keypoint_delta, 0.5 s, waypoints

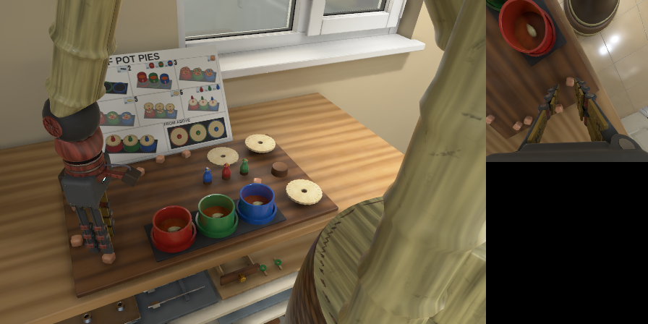R -247 573 504, 1 100 1, -6 1 -100, 33. Base. Camera 651, 3 59 80, 100 -6 0

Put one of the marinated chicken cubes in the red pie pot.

R486513493502500498495499499 B500500500
